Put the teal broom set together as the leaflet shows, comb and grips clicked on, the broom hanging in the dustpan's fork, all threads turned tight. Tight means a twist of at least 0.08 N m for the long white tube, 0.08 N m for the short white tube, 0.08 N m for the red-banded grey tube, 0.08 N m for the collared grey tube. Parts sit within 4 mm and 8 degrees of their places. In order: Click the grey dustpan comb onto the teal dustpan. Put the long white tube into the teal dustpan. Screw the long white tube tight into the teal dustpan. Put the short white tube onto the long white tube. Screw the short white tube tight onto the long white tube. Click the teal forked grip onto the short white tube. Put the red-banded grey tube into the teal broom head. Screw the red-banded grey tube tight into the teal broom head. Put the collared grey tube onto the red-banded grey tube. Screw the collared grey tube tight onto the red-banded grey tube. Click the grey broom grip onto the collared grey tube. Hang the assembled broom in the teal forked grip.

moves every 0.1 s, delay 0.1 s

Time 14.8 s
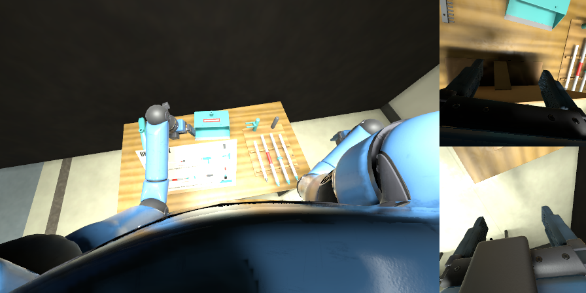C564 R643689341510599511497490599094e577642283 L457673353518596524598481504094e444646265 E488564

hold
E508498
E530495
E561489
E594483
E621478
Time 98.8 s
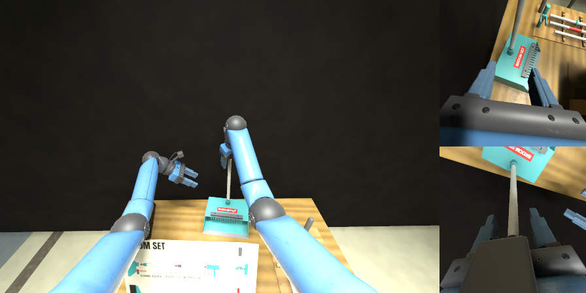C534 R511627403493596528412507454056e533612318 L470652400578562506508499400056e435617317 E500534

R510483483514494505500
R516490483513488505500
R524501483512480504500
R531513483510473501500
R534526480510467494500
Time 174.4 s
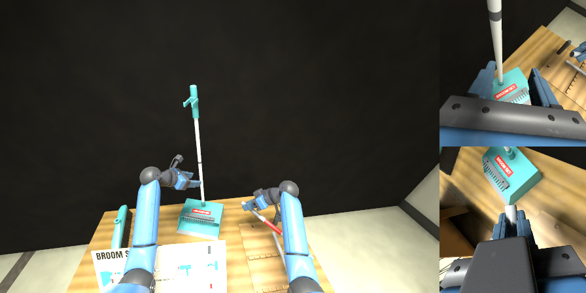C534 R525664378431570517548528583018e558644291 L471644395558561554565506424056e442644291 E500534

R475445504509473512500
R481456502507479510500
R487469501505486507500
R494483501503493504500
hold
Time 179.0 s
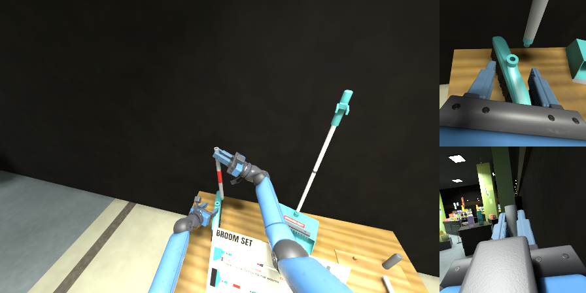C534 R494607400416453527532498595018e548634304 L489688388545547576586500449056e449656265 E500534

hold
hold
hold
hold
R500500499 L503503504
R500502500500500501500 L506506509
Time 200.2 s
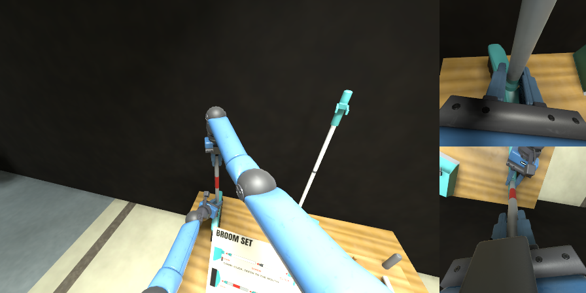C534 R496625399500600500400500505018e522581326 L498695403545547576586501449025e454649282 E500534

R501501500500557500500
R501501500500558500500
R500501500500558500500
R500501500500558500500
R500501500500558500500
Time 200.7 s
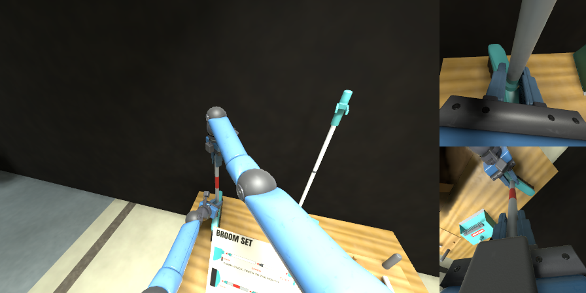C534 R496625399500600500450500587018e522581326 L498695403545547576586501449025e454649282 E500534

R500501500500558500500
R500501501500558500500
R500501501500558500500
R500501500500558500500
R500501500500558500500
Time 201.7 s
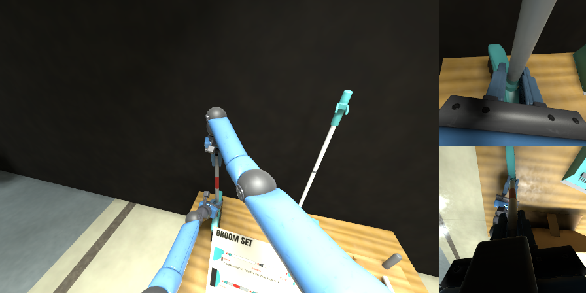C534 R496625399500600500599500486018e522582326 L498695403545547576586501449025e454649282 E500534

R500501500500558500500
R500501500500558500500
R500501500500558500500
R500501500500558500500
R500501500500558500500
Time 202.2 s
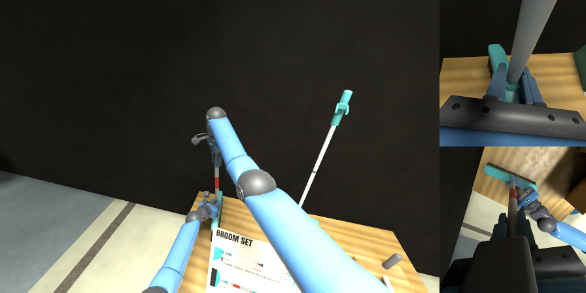C534 R496625399500600500520500402018e522582326 L498695403545547576586501449025e454649282 E500534

R500501500500558500500
R500501500500558500500
R500501500500558500500
R500501501500553500512
R500500501500533500500
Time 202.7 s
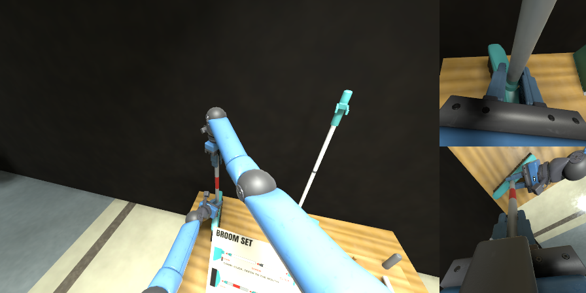C534 R496625399500600500423500436018e522581326 L498695403545547576586501449025e454649282 E500534

hold
R500500500
R500500500500500500500
hold
R500499499500496500500
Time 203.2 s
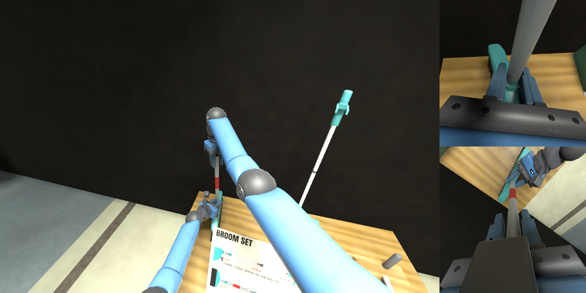C534 R496625400500600500417500445030e522581326 L498695403545547576586501449025e454649282 E500534

R500499500500475500500
R500500500500454500500
R500500500500445500500
R500500500500443500500
R500500500500442500500
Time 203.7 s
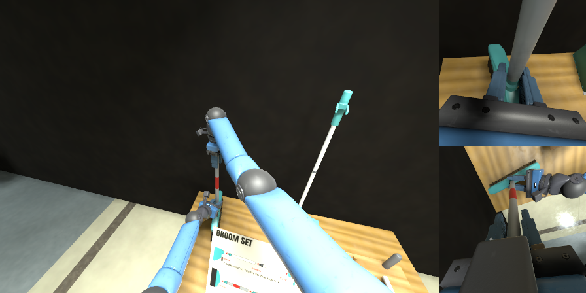C534 R496625400500600500483500401030e522581326 L498695403545547576586501449025e454649282 E500534

R500499500500443500500
R500499499500443500500
R500500499500443500500
R500501500500443500500
R500500500500442500500
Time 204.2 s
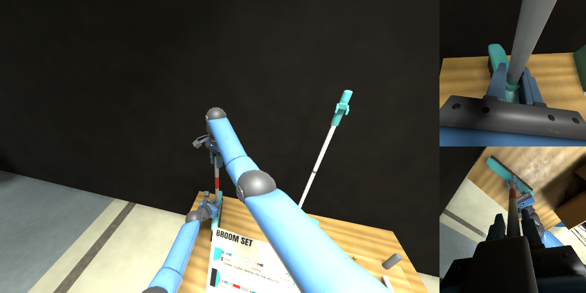C534 R496626399500600500580500440030e522582326 L498695403545547576586501449025e454649282 E500534

R500499500500442500500
R500499500500443500500
R500499500500443500500
R500500500500443500500
R500500500500443500500
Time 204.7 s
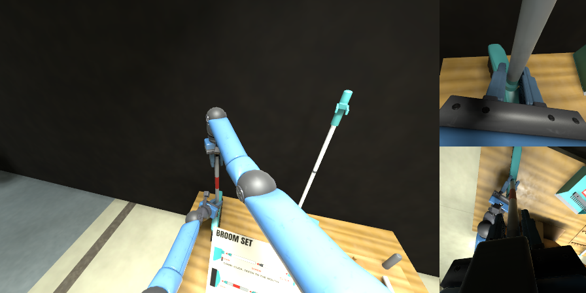C534 R496625399500600500594500535030e522582326 L498695403545547576586501449025e454649282 E500534

R500500500500443500500
R500500500500442500500
R500500499500446499470
R500499499500467499500
R500500500500489500500
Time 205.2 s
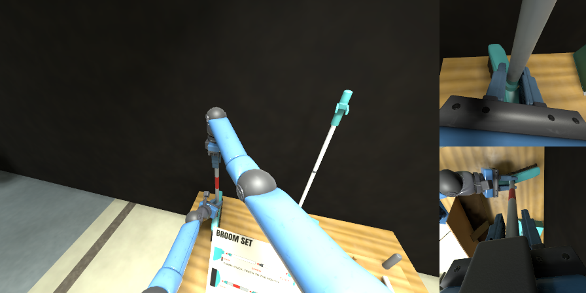C534 R496625399500600500516500599030e522582326 L498695403545547576586501449025e454649282 E500534

hold
hold
hold
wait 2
R500500500500525500500
R500500500500549500500
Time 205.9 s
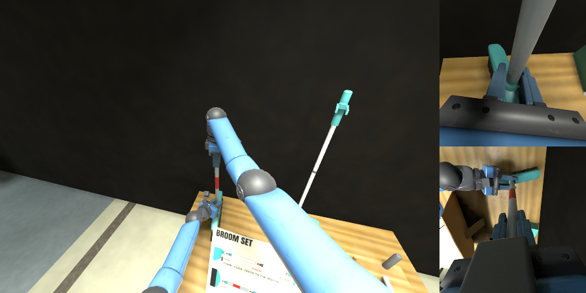C534 R496625400500600500515500599018e522582326 L498695403545547576586501449025e454649282 E500534

R500500500500556500500
R500500500500557500500
R500500500500558500500
R500500500500557500500
R500500500500557500500
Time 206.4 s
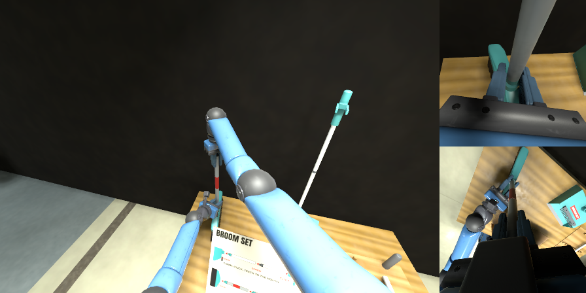C534 R496626399500600500596500527018e522582326 L498695403545547576586501449025e454649282 E500534

R500500500500557500500
R500500500500557500500
R500500500500558500500
R500500500500558500500
R500500500500557500500
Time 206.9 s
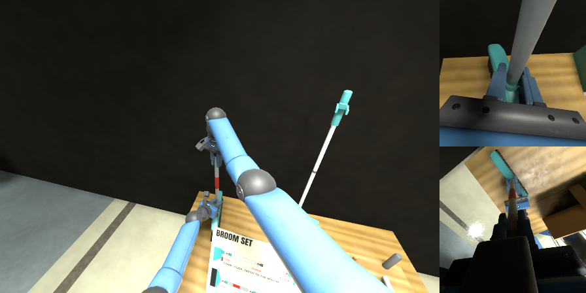C534 R496626399500600500568500427018e522581326 L498695403545547576586501449025e454649282 E500534

R500500500500557500500
R500500500500557500500
R500500500500557500500
R500500500501558500500
R500500500501558500500
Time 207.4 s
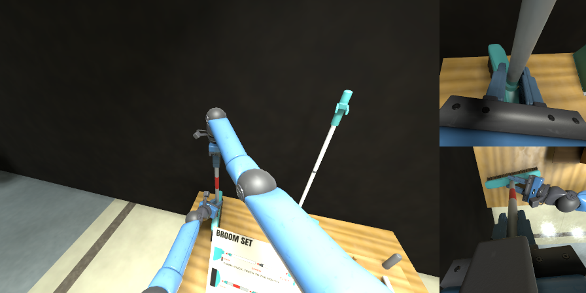C534 R496626399500600500465500406018e522582326 L498695403545547576586501449025e454649282 E500534

R500500500500553500500
R500500500500533500500
hold
R500500500500503500500
hold
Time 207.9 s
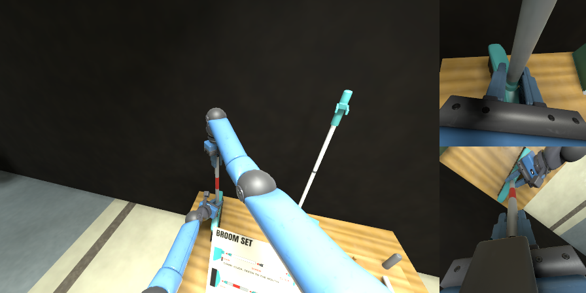C534 R496626399500600500417500444018e522582326 L498695402545547576586501448025e454649282 E500534

hold
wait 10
R500500500500500500538 L499500501500499500531
hold
L500500500
hold
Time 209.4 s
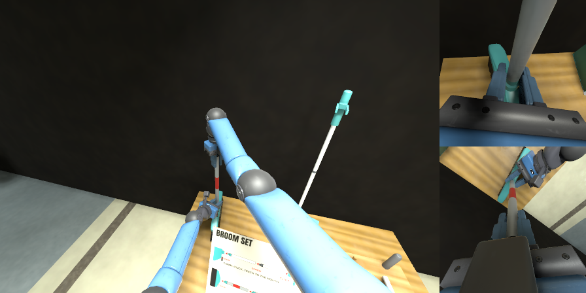C534 R496626400500600500417500444025e522582326 L498695403545547576586501449025e454649282 E500534

hold
R500499499
hold
hold
L499499499
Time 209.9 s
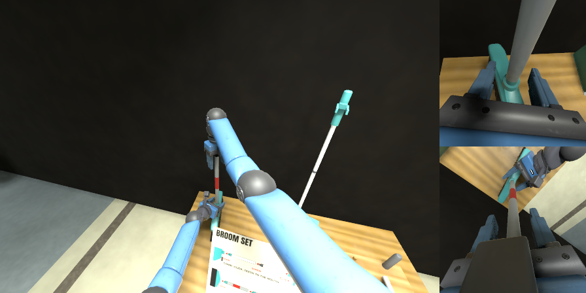C534 R496626399500600500417500444056e522582326 L498695403545547576586501449056e454649282 E500534

R500499501502500501500 L497497495
R500499502505500502500 L493494489
R499500502508500503500 L489489482500501500500
R499499501511500504500 L487484478500503499500
R500497499514500504500 L487477479500506499500
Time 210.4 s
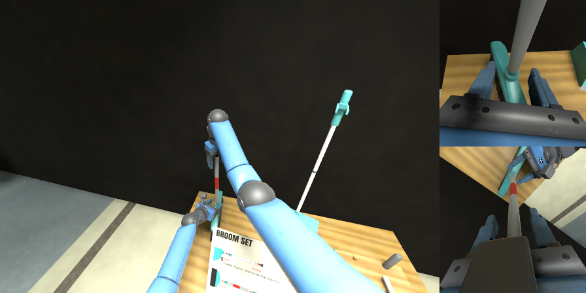C534 R495626400496599509417502444056e523590324 L494691396546547576585500448056e452652276 E500534

R501496497515500505500 L489472484500508499500
R502493493515500506500 L493473490500509498500
R505490488516500506500 L497477495500509498500
R509489483516499505500 L499486499
R514489481516497504500
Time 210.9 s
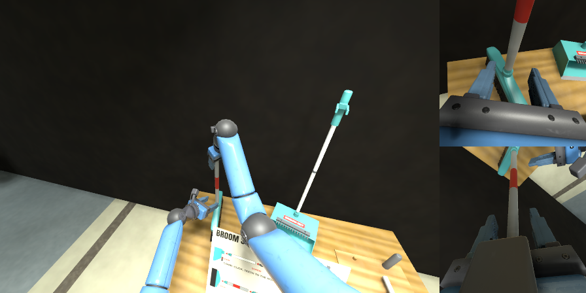C534 R498621395485590541417511446056e527618312 L490678390557546568577498436056e448654271 E500534

R524492481515493502500
R534498481514489499500
R547506483512485494500
R555511485510481491500
R559514485509480489500
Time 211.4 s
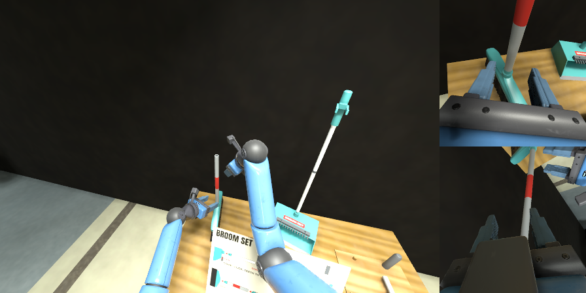C534 R519622385477578558433530432056e542637300 L490678390557546568577498436056e448654271 E500534

R561515484508481487500
R562515482507482487500
R561514482507483487500
R560514481508484486500
R560514480508483485500
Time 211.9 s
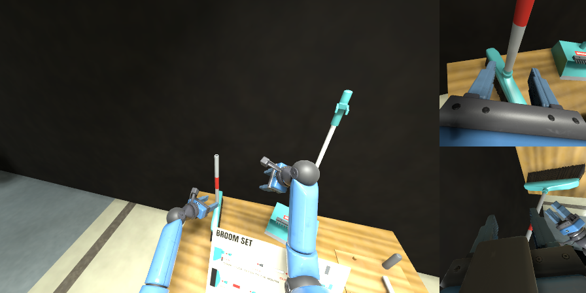C534 R549629376475575561465552422056e556645290 L490678390557546568577498436056e448654271 E500534

R560514479509480483500
R559514478510478481500
R558513476510476479500
R557512476511474477500
R553512477511474477500
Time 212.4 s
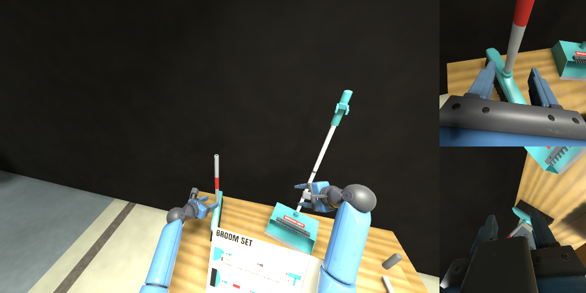C534 R585637362475571565526570433056e572651274 L490678390557546568577498436056e448654271 E500534

R547510479510477479500
R536508483507482484500
R525506488505488488500
R513503494503494493500
R504500498
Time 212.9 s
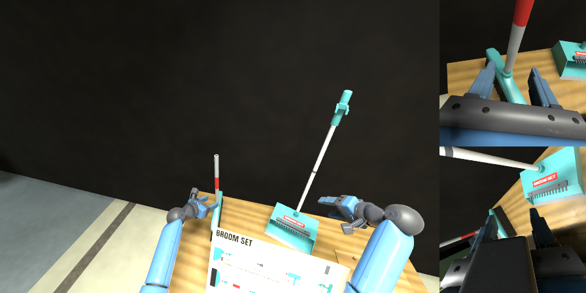C534 R603641354474570567561565456056e577651269 L490678390557546568577498436056e448654271 E500534

hold
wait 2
R500500500
R500502500 L500502500
R500509500e500509500 L500508500e500509501
R500517500e501518500 L500516500e500518501
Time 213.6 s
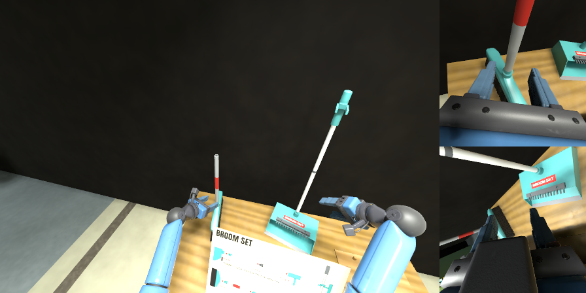C534 R603641354474570567561565455056e577651269 L490679390557546568577498436056e448654271 E500534

R499522500e500522500 L500522500e500522500
R500522500e500521500 L500522500e500521500
R500519499e501520501 L500519499e500520501
R500511499e502514502 L500511499e500515501
hold
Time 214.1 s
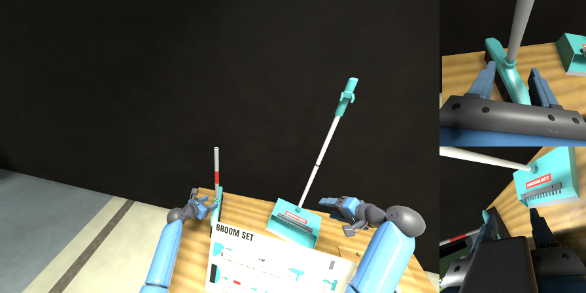C534 R603642354474570567561565455056e577651268 L490679390557546568577498436056e448654271 E500534

R500500500 L500500500
hold
hold
hold
R510503497500499499490
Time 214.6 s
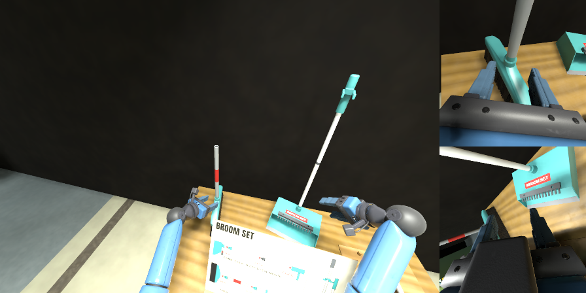C534 R603641354474570567561565455056e577651269 L490678390557546568577498436056e448654271 E500534

R521508492499498497500
R533513488499497494500
R542518484499497492500
R547524480499497490500
R547530478499497489500
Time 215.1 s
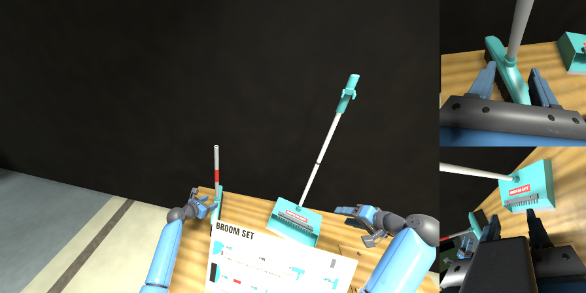C534 R622650346479574565571557458046e583650266 L490678390557546568577498436056e448654271 E500534

R546534476498497488500
R544537475498497487500
R543538475498497487500
R542539474497497487500
R542539473497496487500
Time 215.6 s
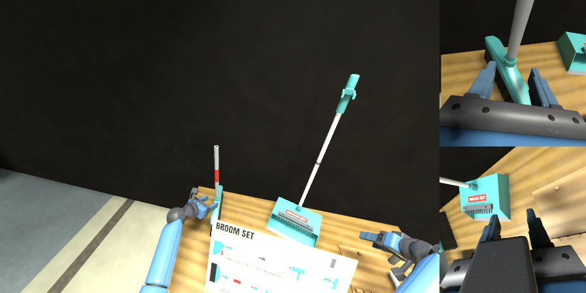C534 R647670333493579561585537462046e586651260 L490678390557546568577498436056e448654271 E500534

R541538472497495487500
R541537472496495486500
R541538472495495486500
R539537473495494487500
R536535477495494487500
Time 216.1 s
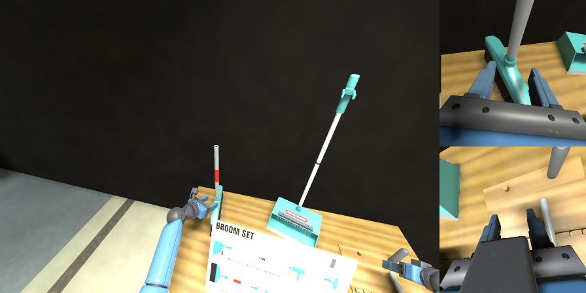C534 R669692317506583555595513471046e592649256 L490678390557546568577498436056e448654271 E500534

R528532484496496490500
R520527492497498493500
R512519499498499495500
R505512504
R501506504
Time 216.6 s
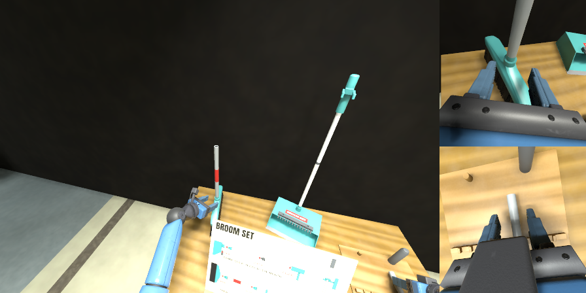C534 R679705314513585552597500475046e597646256 L490678390557546568577498436056e448654271 E500534

hold
hold
hold
hold
R501503502
R502508504
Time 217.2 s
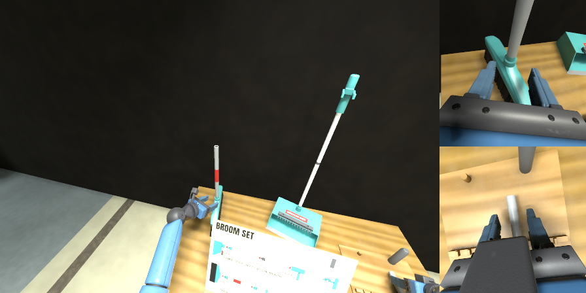C534 R679706314513585552597500475046e597646257 L490678390557546568577498436056e448654271 E500534

R502511507
R502512508
R503512508
R502511507
R501508505
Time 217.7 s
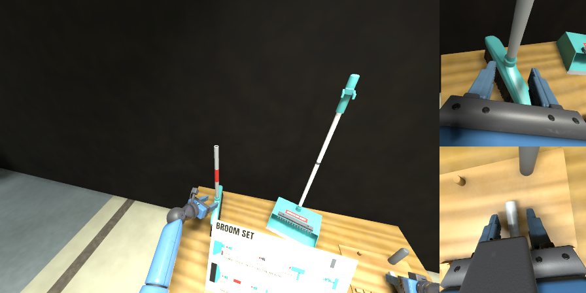C534 R681713318513585552597500475046e601643260 L490678390557546568577498436056e448654271 E500534

R501505503
R500503502
hold
hold
R500499499500500500460
R500499499500500500460
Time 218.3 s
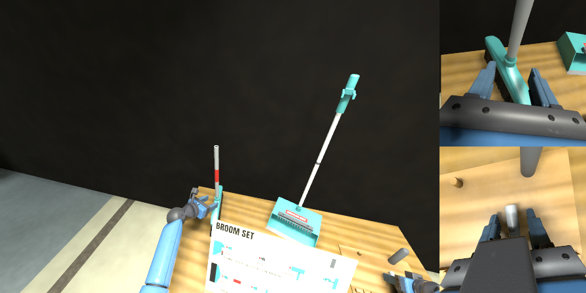C534 R681714319513585552597500475046e602643260 L490678390557546568577498436056e448654271 E500534

R500500500500500500460
R500500500500500500461
hold
hold
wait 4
R500492500 L499500500499500498500
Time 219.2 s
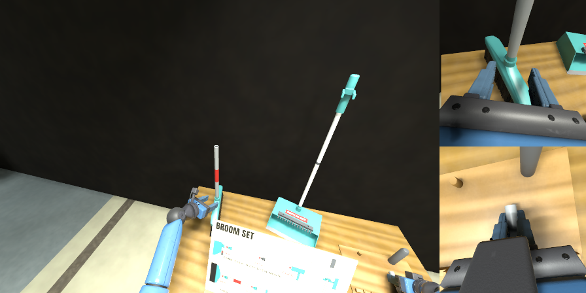C534 R681714319513585552597500475018e601643260 L490678390557546568577498436056e448654271 E500534

R500483500 L498501500499500495500
R497473503501500499500 L498501500499500493500
R493466507502501498500 L498501500499500492500
R487459513504502497500 L498501501499500493500
R481455519507502496500 L498501501500500495500
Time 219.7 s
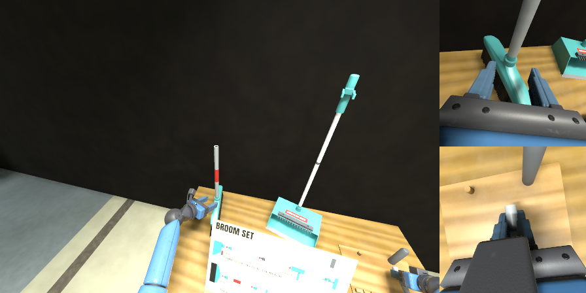C534 R679703321516583553596499474018e597646259 L489679390561541567577490436056e447654271 E500534

R475453524510503495500 L499500500500500497500
R470451528512504494500
R468450529512504493500
R467449528512503493500
R467448527513502493500
